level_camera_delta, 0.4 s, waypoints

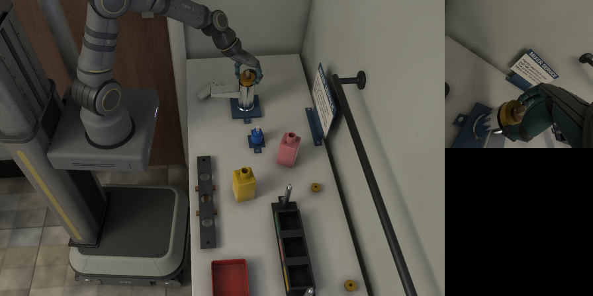R 80 867 929, -1 100 -1, 95 1 -30, 41, tips 13 11 104, 17 66 105, 2 64 105. Base. Camera 1007, 0 80 60, 100 0 0

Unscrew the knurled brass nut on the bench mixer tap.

R498500501501424500486t501520496i500487497m501490497 B500500500
